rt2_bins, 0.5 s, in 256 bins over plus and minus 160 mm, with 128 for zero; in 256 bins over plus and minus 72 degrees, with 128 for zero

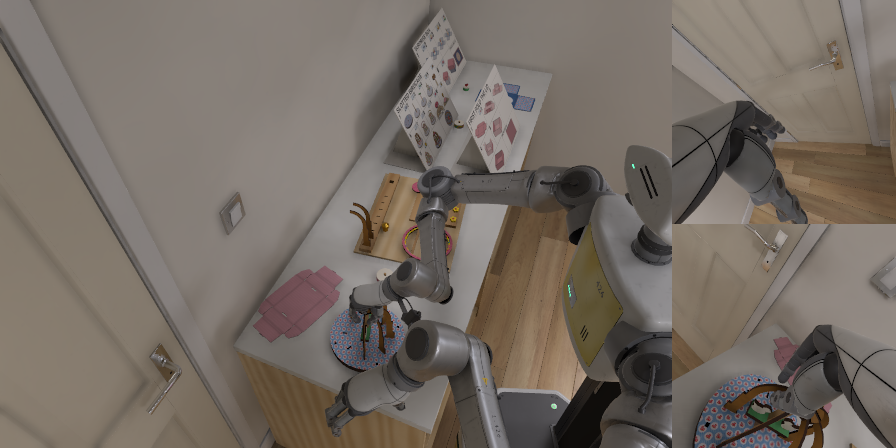R 597 -91 173, 9 -4 -100, 99 -10 9, 6, tips 16 35 135, 17 66 136, 7 48 76, -11 44 70. L 569 250 414, 0 0 -100, -96 -29 0, 104, tips 9 10 133, 25 -112 135, 6 -113 135, -11 -113 131. Base. Camera 531 625 1310, 11 -68 -73, -99 -8 -7

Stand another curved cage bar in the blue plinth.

0 142 101 162 130 129 143 241 128 128 128 128 128 128 128 128 131 128 127 129 128 128 128 128 128 128 0 128 128 128 128 128 128 128 128 128 128 128 128 128 128 128
